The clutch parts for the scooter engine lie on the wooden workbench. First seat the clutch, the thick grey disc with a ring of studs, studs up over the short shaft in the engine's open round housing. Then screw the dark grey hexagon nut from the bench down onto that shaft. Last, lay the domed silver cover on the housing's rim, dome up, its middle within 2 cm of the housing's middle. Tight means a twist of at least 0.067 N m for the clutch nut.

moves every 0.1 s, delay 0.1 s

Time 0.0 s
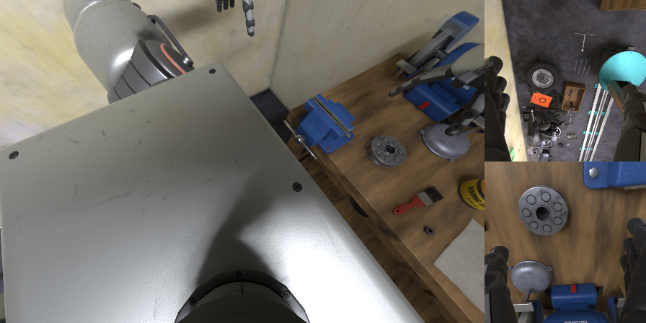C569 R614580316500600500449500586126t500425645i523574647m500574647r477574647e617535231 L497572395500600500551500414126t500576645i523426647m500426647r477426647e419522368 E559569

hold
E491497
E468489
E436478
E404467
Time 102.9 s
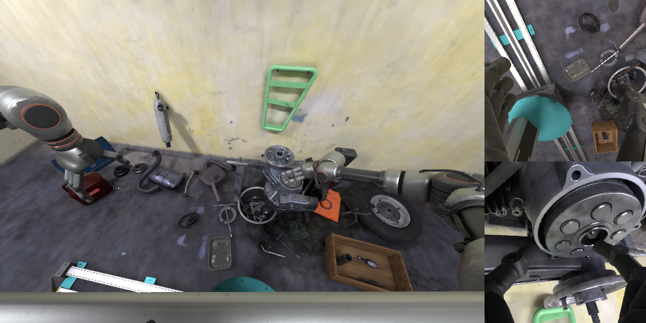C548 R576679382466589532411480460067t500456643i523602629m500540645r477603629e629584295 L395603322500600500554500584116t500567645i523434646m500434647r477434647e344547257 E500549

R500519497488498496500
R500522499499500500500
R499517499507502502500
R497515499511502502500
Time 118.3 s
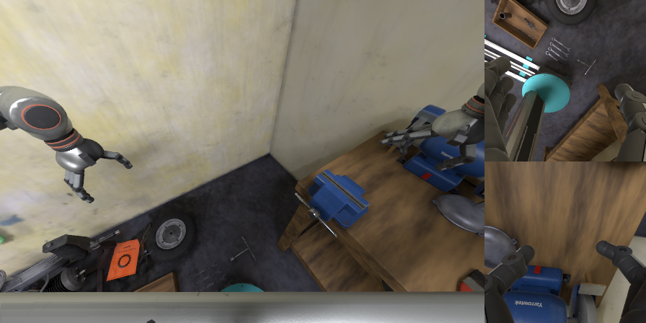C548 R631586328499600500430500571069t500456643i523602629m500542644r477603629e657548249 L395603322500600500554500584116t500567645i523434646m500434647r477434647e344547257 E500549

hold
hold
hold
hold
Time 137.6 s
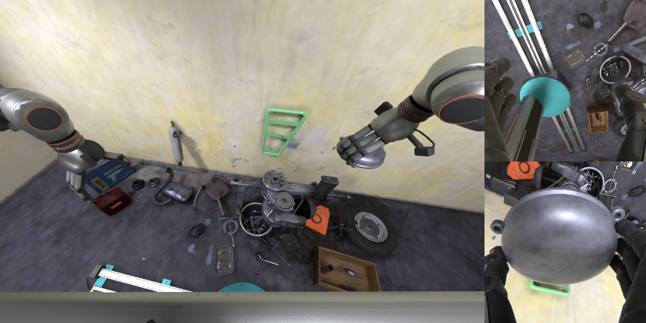C548 R591585337492597521407500464120t500424645i523560647m500562648r477558648e654544262 L395604322500600500554500584116t500567645i523434646m500434647r477434647e344548257 E500549

R500518499e500519500 L500519499e500519500
R500515500e500516500 L500517500e500516500
R500515500e500516500 L500516500e500516500
R500517500e500517500 L500517500e500517500
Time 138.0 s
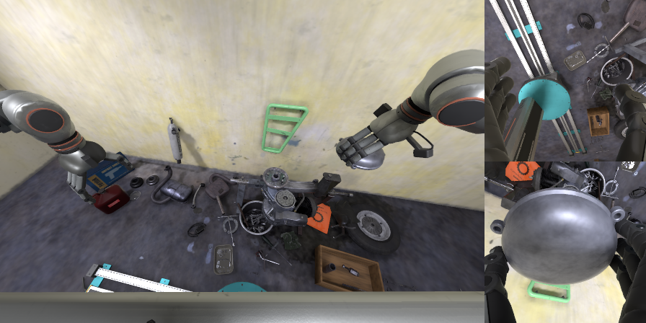C548 R591586336492597521407500464120t500424645i523560647m500562648r477558648e654544262 L395605322500600500554500584116t500567645i523434646m500434647r477434647e344547257 E500549

R500516500e500517500 L500517500e500517500
R500516500e500517500 L500517500e500518500
R500516500e500517500 L500518500e500518500
R500516500e500517500 L499517500e500517500
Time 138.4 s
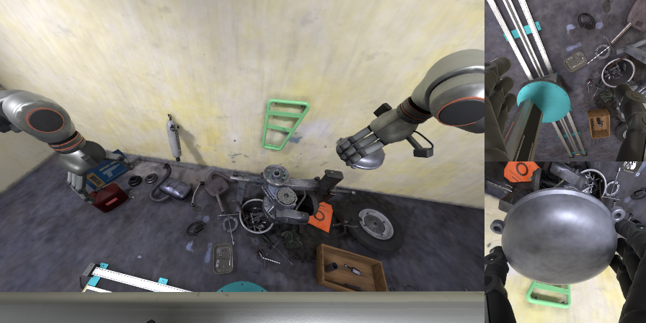C548 R591586336492597521407500464120t500424645i523560647m500562648r477558648e654544262 L396605322500600500554500584116t500567645i523434646m500434647r477434647e344547257 E500549

R500514500e500516500 L499515500e500516499
R500517499e500518500 L500518499e500518500
R499516499e500517500 L500517500e500517500
R500516500e500516500 L500516500e500516500
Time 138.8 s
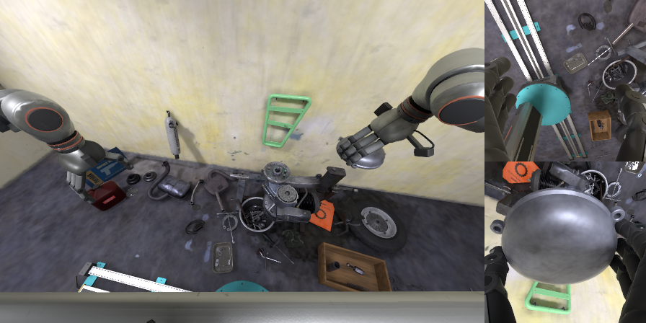C548 R591586336492597521407500464120t500424645i523560647m500562648r477558648e654544262 L395605322500600500554500584116t500567645i523434646m500434647r477434647e344548257 E500549

R500516500e500517500 L500517500e500517500
R500517500e500517500 L500518500e500518500
R500515500e500517500 L500517500e500517500
R500515500e500517500 L500516500e500517500
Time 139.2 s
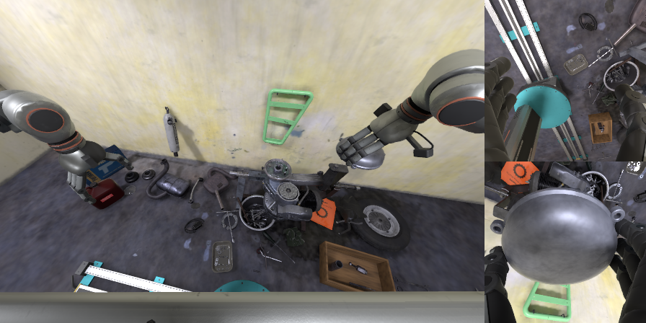C548 R591586336492597521407500464120t500424645i523560647m500562648r477558648e654544262 L395605322500600500554500584116t500567645i523434646m500434647r477434647e344547257 E500549

R500518499e500518500 L500518500e500518500
R500516499e500517500 L500517500e500517500
R500514500e500515500 L500516499e500516499
R500516500e500516500 L500517499e500517499
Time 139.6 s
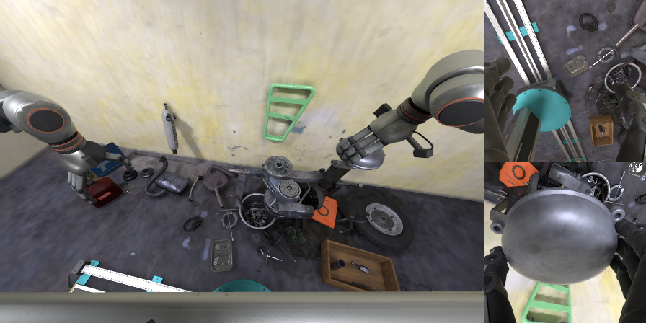C548 R591587336492597521407500464120t500424645i523560647m500562648r477558648e654545262 L395605322500600500554500584116t500567645i523434646m500434647r477434647e344548257 E500549

R499517500e500518500 L500518500e500518500
R499518500e500519500 L500519500e500520500
R500519500e500520500 L500519500e500521500
R500520500e500521500 L499521500e500520500
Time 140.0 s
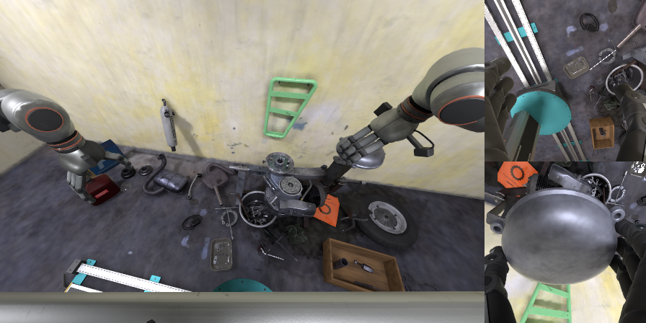C548 R591586336492597521407500464120t500424645i523560647m500562648r477558648e654544262 L396604322500600500554500584116t500567645i523434646m500434647r477434647e344548257 E500549

R500519500e500520500 L500520500e500520500
R500516499e500519500 L500516500e500520500
R500511499e500517500 L500512500e500517500
R500507500e500511500 L500508500e500511500
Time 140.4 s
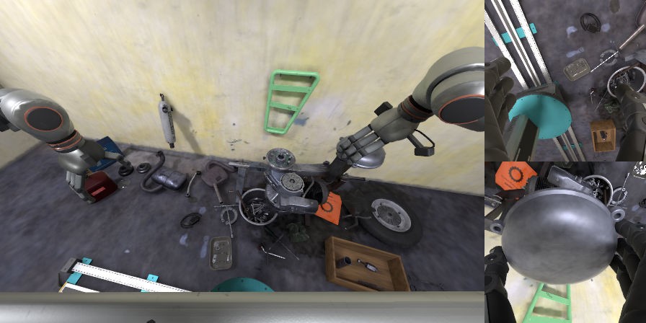C548 R591585336492597521407500464120t500424645i523560647m500562648r477558648e654543262 L395604322500600500554500584116t500567645i523434646m500434647r477434647e344547257 E500549

R500503500 L500504500
hold
hold
hold
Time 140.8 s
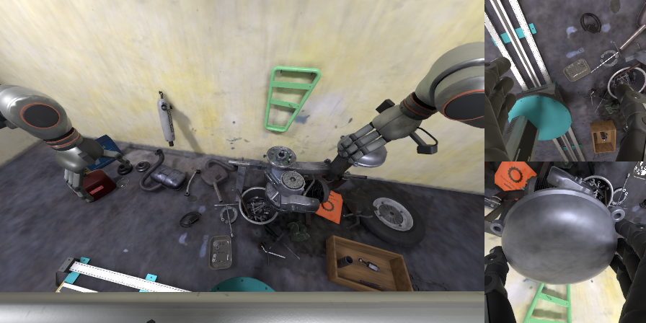C548 R591584336492597521407500464120t500424645i523560647m500562648r477558648e654543262 L395602322500600500554500584116t500567645i523434646m500434647r477434647e344547257 E500549

R498508504
R495518508
R491530514
R488540519
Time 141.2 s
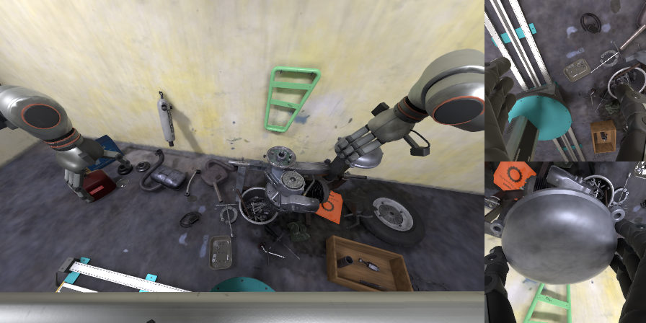C548 R590588338492597521407500464120t500424645i523560647m500562648r477558648e654544264 L395602322500600500554500584116t500567645i523434646m500434647r477434647e344547257 E500549

R487546522
R486547522
R486547522e490511524
R486547522501501500500e488511525
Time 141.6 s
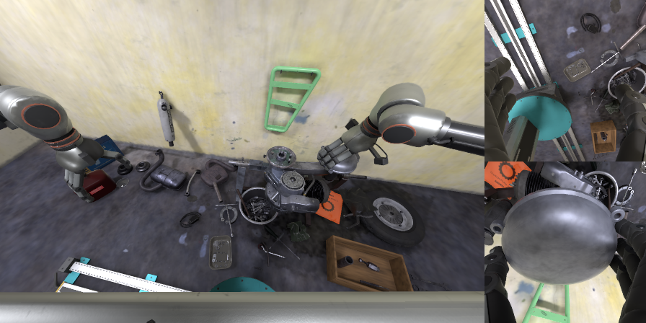C548 R585607347492598521407500464120t500424645i523560647m500562648r477558648e650548274 L395603322500600500554500584116t500567645i523434646m500434647r477434647e344547257 E500549

R486547521
R486547521
R487546522
R487546522
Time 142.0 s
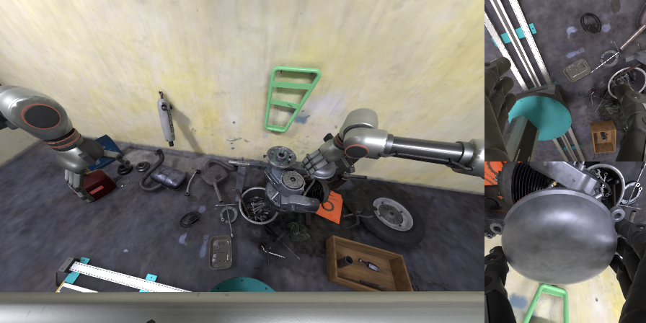C548 R580626356492598521406500465120t500424645i523560647m500562648r477558648e643555286 L395603322500600500554500584116t500567645i523434646m500434647r477434647e344547257 E500549

R487546521
R487545520e479519522
R491544515
R495542510500501500500
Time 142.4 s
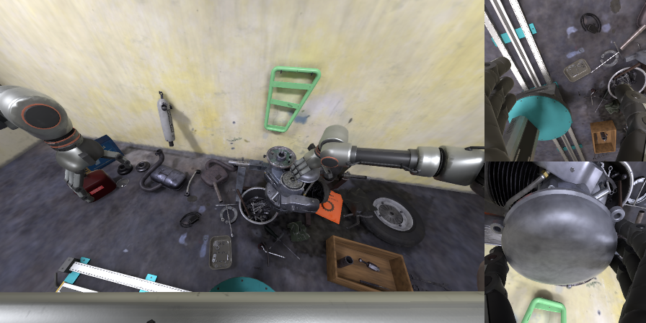C548 R573649366492597521407500464120t500424645i523560647m500562648r477558648e634564296 L395603322500600500554500584116t500567645i523434646m500434647r477434647e344547257 E500549

R497540506
R498537504
R498531505
R498524507
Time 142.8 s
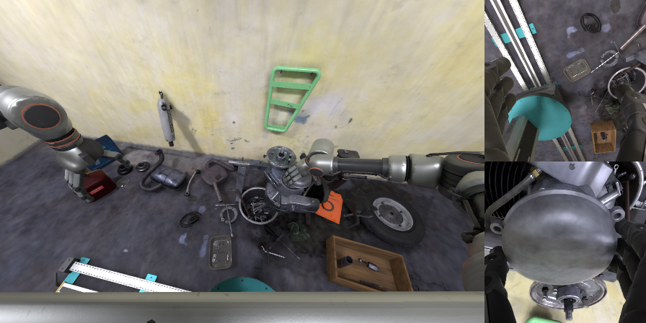C548 R571667369492598520406500465120t500424645i523560647m500562648r477558648e628573300 L395603322500600500554500584116t500567645i523434646m500434647r477434647e344547257 E500549

R497516509
R496511510
R497507509
R497505507
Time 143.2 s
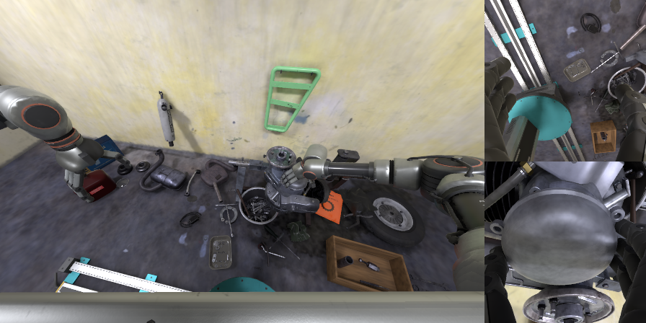C548 R570676373492598521406500465120t500424645i523560647m500562648r477558648e623578303 L395603322500600500554500584116t500567645i523434646m500434647r477434647e344547257 E500549

R499503504
R499502501
R500501500
hold
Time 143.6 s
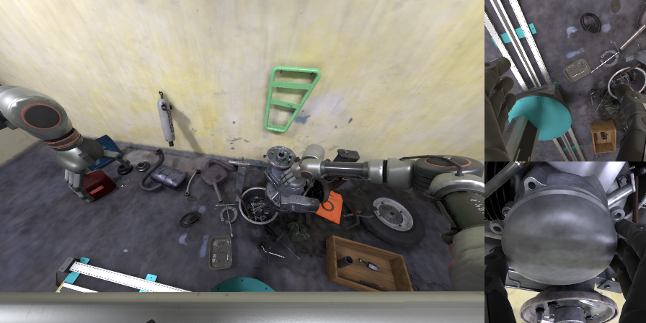C548 R569678375492598521406500465120t500424645i523560647m500562648r477558648e621580304 L395603322500600500554500584116t500567645i523434646m500434647r477434647e344547257 E500549

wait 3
R500499499
Ri500495501r500489501
hold
hold
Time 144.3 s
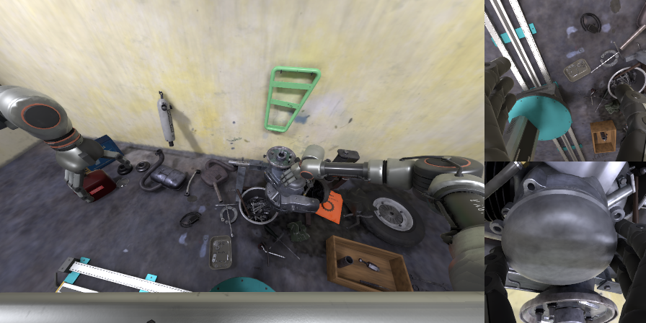C548 R569678375492598521406500465120t500424645i523560647m500562648r477558648e621580304 L395603322500600500554500584116t500567645i523434646m500434647r477434647e344547257 E500549

R500500500
R500502500
R500503500
R500504500e498498502
R500503500e498499502
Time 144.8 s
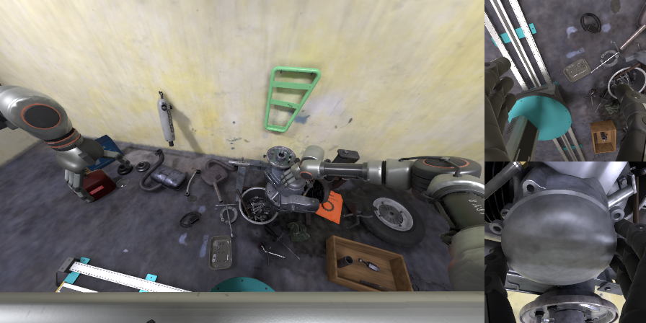C548 R569679375492598521406500465120t500424644i523560647m500562648r477558648e621580304 L395603322500600500554500584116t500567645i523434646m500434647r477434647e344547257 E500549

R500503500
R500499500
hold
hold
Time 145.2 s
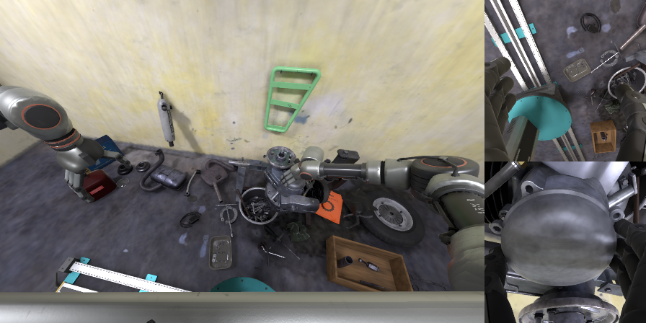C548 R569680375492597521406500465120t500424644i523559647m500561648r477558648e620580305 L395603322500600500554500584116t500567645i523434646m500434647r477434647e344547257 E500549

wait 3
Rt500517506i500497501m500482502r500490501
R500500500t500508503i500498500m500492501r500495500
Rt500499500i500500499m500501500r500501500
Ri500501500
Rt500499499i500502500m500502500r500502500
Rt500499499i500503500m500502500r500502500
Rt500497498i500504500m500503500r500503500
Rt500492495i500511499m500512497r500515497
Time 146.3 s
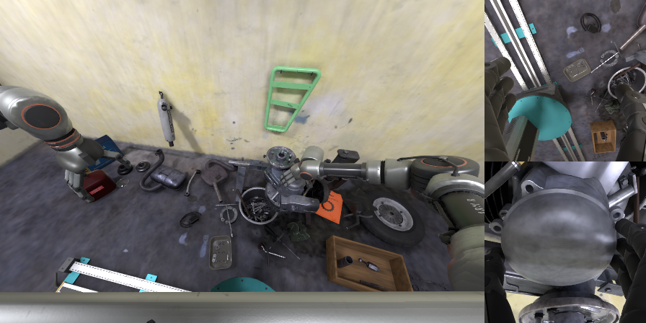C548 R569680375492597521406500465125t500422643i523561647m500564648r477560648e620580305 L395603322500600500554500584116t500567645i523434646m500434647r477434647e344547257 E500549

Ri500516497m500514496r500518496
Rt500496498i500515496m500512496r500515495
Rt500500501m500507497r500508497
Rt500503502r500504498
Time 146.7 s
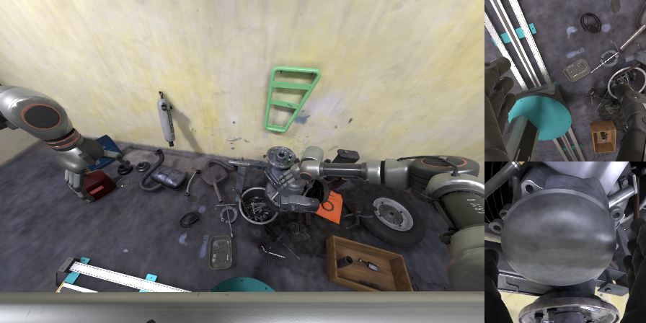C548 R569680375492597521406500465126t500415639i523578644m500578644r477577644e620580305 L395603322500600500554500584116t500567645i523434646m500434647r477434647e344547257 E500549

hold
hold
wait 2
R500497500
R500493499
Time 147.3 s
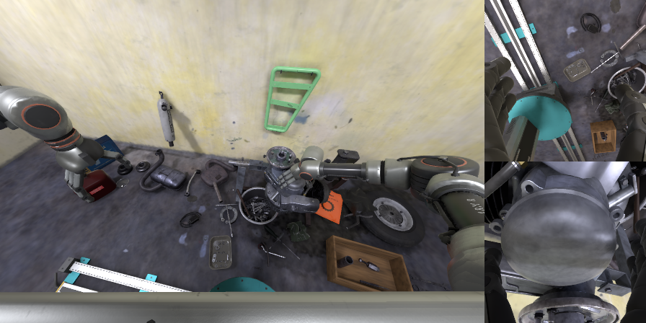C548 R569679375492598521406500465126t500418641i523580643m500580643r477580643e620580305 L395603322500600500554500584116t500567645i523434646m500434647r477434647e344547257 E500549

R501487499
R501480498
R502472496
R503466493
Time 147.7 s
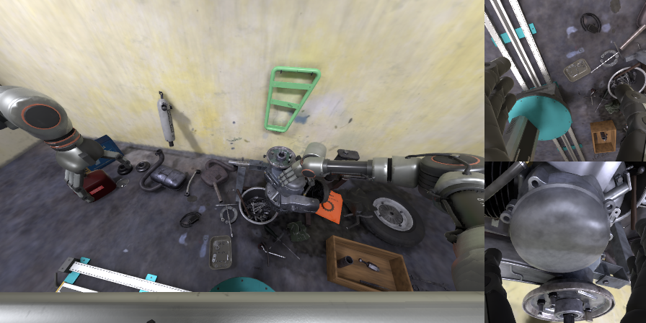C548 R570674375492597521406500465126t500418641i523580643m500580643r477580643e623577304 L395603322500600500554500584116t500567645i523434646m500434647r477434647e344547257 E500549

R504463487
R506461482e521478486
R509460477e524477481
R511461473e525477478
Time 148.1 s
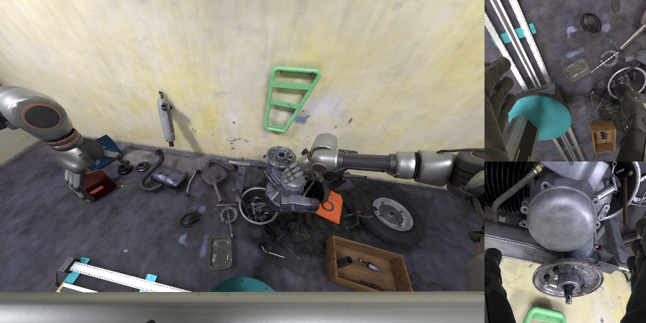C548 R572656368492597522406500465126t500418641i523580643m500580643r477580643e631569299 L395603322500600500554500584116t500567645i523434646m500434647r477434647e344547257 E500549

R511463472
R510466474
R507475480
R504485488
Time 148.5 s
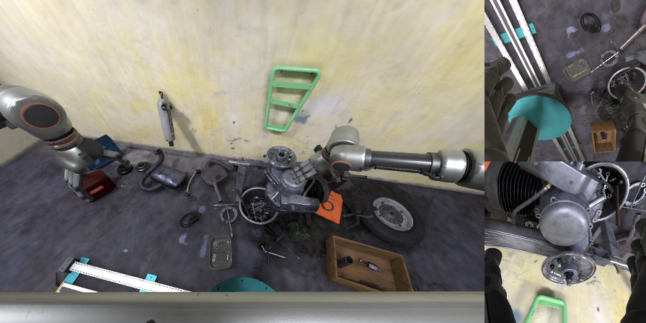C548 R577640356492597522406500465126t500418641i523580643m500580643r477580643e641560289 L395602322500600500554500584116t500567645i523434646m500434647r477434647e344547257 E500549

R502493494
hold
hold
hold
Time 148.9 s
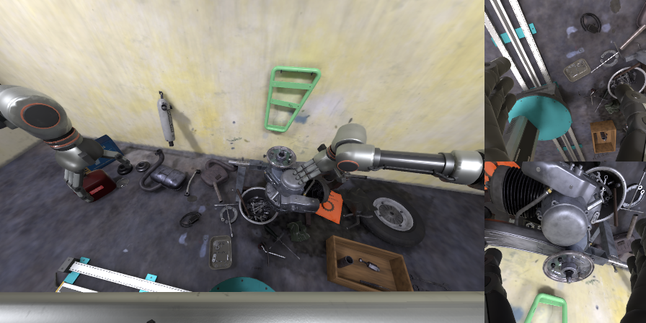C548 R577637354492597521406500465126t500418641i523580643m500580643r477580643e643558286 L395602322500600500554500584116t500567645i523434646m500434647r477434647e344547257 E500549

hold
hold
hold
hold
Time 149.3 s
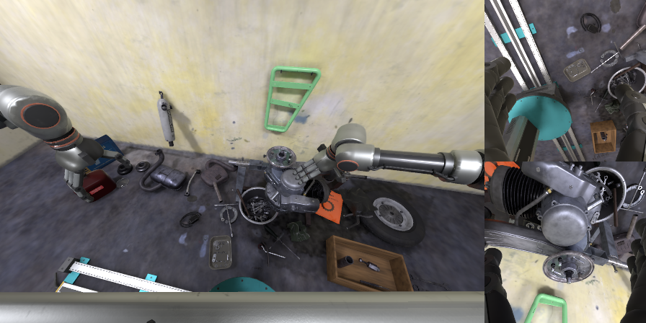C548 R577637354492597521406500465126t500418641i523580643m500580643r477580643e643558286 L395602322500600500554500584116t500567645i523434646m500434647r477434647e344547257 E500549

hold
hold
hold
hold
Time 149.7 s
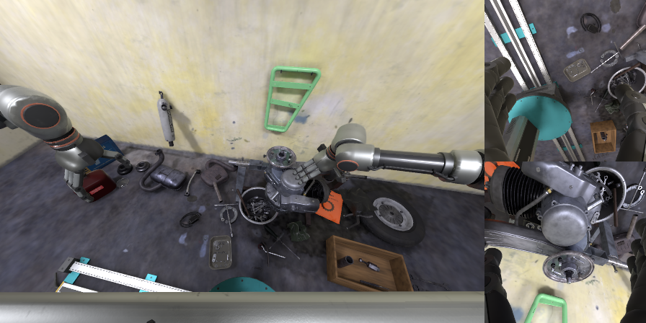C548 R577637354492597521406500465126t500418641i523580643m500580643r477580643e643558286 L395602322500600500554500584116t500567645i523434646m500434647r477434647e344547257 E500549

done
